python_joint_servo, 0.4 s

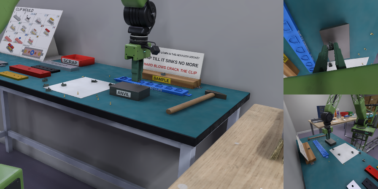R joints 12 38 109 1 33 89, 792 -156 52, 0 1 -100, -98 21 0, 19. Torso joints 555. Camera -232 -471 338, 92 26 -30, 29 -96 5
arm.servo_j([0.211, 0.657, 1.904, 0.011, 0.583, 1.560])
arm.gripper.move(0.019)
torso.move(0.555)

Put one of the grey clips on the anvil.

arm.servo_j([0.241, 0.674, 1.912, 0.002, 0.556, 1.641])
arm.gripper.move(0.034)
